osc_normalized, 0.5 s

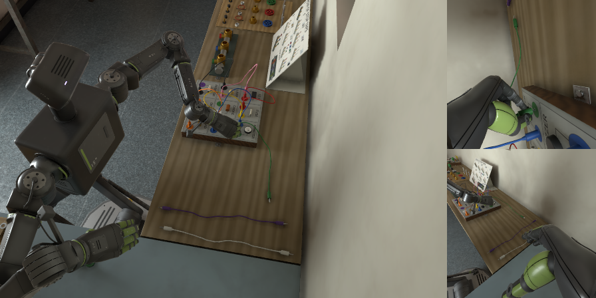R 322 -279 378, -31 38 -87, 77 64 1, 96, tips 15 -12 123, 21 106 124, 4 106 125, -13 107 122, -28 104 102. L 464 391 67, 37 67 -64, -87 50 1, 2, tips 17 -34 124, 16 -57 126, 7 -45 63, -10 -43 56, -22 -42 51. Base. Camera 698 -531 1247, -18 56 -81, 94 33 2

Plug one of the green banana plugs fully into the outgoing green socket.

[0.003, 0.002, 0.000, 0.000, 0.000, 0.000, -1.00, 0.000, 0.000, 0.000, 0.000, 0.000, 0.000, 0.000, 0.000, 0.000, 0.000, 0.000, 0.000, 0.000, 0.000, 0.000, 0.012, 0.020, 0.047, -0.344, 0.198, 0.001, 0.92, -0.008, 0.084, 0.023, -0.012, -0.090, 0.027, 0.000, 0.000, 0.000, 0.000, 0.000, 0.000, 0.000, 0.000, 0.000, 0.000, 0.000, 0.000]
